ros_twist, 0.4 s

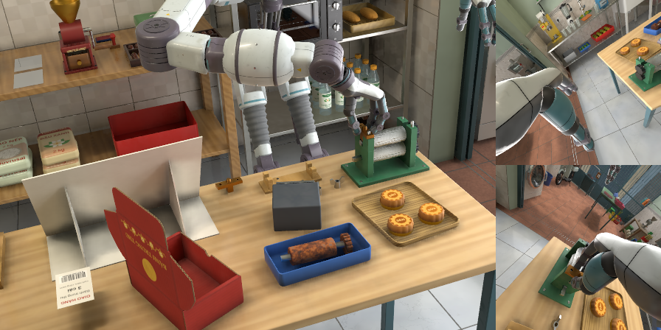R 672 -2 149, 1 0 -100, 0 100 0, 17, tips 23 39 153, 30 77 155, 6 76 154. L 545 422 299, 0 0 -100, -100 0 0, 119, tips 21 14 152, 30 -130 154, 6 -130 154. Base. Camera 2026 -712 959, -83 23 -51, 31 95 -9

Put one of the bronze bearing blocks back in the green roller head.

right_twist: {linear: {x: 0.000, y: 0.000, z: 0.016}, angular: {x: 0.00, y: 0.00, z: 0.00}}
right_gripper: {position: 0.031}
right_thumb: {thumb_x: -0.003, thumb_y: -0.041, thumb_z: 0.005}
right_index: {index_x: 0.000, index_y: 0.036, index_z: 0.003}
right_middle: {middle_x: 0.000, middle_y: 0.028, middle_z: 0.003}
left_twist: {linear: {x: 0.000, y: 0.000, z: 0.000}, angular: {x: 0.00, y: 0.00, z: 0.00}}
left_gripper: {position: 0.119}
left_thumb: {thumb_x: 0.000, thumb_y: 0.000, thumb_z: 0.000}
left_index: {index_x: 0.000, index_y: 0.000, index_z: 0.000}
left_middle: {middle_x: 0.000, middle_y: 0.000, middle_z: 0.000}
cmd_vel: {linear: {x: 0.000, y: 0.000}, angular: {z: 0.000}}
